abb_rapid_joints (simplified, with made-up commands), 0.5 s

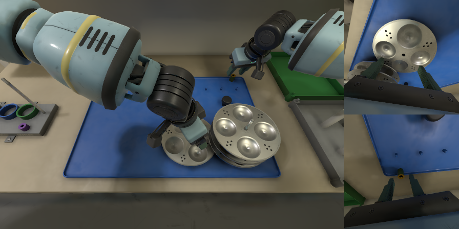R joints 115 41 -92 83 76 -68 36, 660 -248 52, 36 6 -93, -16 99 1, 40. L joints 134 11 -111 116 82 -53 46, 397 -61 55, 16 -30 -94, 89 46 0, 91. Torso joints 391. Base. Head 0 56. Camera 191 0 443, 56 0 -83, 0 -100 0
T_ROB_R: MoveAbsJ [115.2,40.5,-92.0,82.8,76.4,-68.0,35.6], v10, fine, tool0;
T_ROB_R: g_MoveTo 39.6;
T_ROB_L: MoveAbsJ [134.3,10.8,-110.7,116.0,82.2,-53.0,45.9], v10, fine, tool0;
T_ROB_L: g_MoveTo 91.0;
Set_torso [391.3];
Set_base [0.0,0.0,0.0];
Set_head [0.0,55.7];

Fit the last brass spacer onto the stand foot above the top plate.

T_ROB_R: MoveAbsJ [113.2,40.0,-92.3,81.6,75.1,-66.2,35.5], v50, fine, tool0;
Set_base [0.1,0.0,0.0];
